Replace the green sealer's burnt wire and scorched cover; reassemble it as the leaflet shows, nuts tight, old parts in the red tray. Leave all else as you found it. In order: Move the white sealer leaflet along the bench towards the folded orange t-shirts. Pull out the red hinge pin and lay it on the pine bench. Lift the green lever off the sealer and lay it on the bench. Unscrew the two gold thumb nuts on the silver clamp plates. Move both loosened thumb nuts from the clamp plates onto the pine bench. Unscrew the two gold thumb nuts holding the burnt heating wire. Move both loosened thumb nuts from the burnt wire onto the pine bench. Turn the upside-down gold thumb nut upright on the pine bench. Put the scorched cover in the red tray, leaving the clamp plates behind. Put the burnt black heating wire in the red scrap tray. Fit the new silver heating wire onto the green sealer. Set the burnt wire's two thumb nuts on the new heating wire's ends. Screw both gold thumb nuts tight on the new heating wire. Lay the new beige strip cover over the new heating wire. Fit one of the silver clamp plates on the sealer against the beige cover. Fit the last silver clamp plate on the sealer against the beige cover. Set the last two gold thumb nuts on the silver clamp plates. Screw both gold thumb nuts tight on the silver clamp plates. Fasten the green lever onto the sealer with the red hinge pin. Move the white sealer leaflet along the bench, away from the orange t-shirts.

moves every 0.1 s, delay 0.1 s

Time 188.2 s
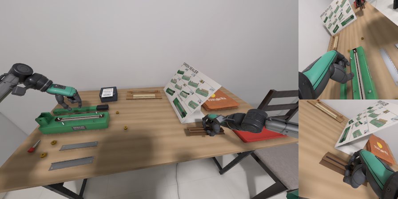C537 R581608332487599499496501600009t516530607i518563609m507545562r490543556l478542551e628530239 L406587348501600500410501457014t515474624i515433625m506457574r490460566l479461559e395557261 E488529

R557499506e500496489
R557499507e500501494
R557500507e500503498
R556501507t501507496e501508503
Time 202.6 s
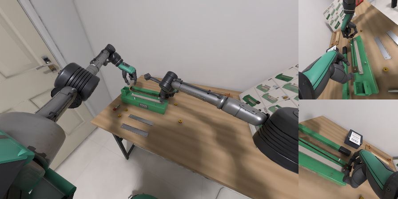C540 R516597368483598509543499590008t518530607i518562608m507544565r490541557l479540552e568547275 L467584394501600500401501515014t515474624i515433625m506457574r490460566l479461559e443538320 E523533

hold
hold
Rr500502499l500501499
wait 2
R508499490
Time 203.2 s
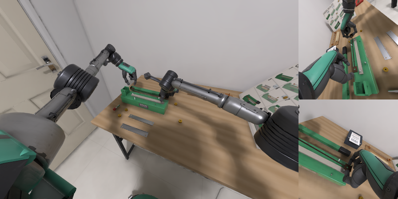C540 R516597368483598509543500590009t518530607i518562608m507545563r490543556l478542551e568547275 L467584394501600500401501515014t515474624i515433625m506457574r490460566l479461559e442538320 E523533

R517499478
R527498467
R532498461
R534498458e548499473
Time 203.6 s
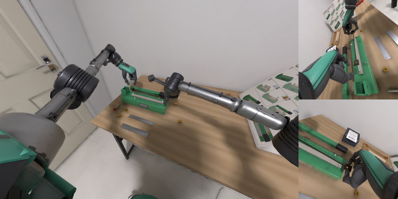C540 R522597360483598509543499590009t518530607i518562608m507545563r490543556l478542551e579548271 L467584394501600500401501515014t515474624i515433625m506457574r490460566l479461559e442539319 E523533

R534499458e546497470
R535500458499500500500e543498467
R536503458e540501464
R536503459e537500461
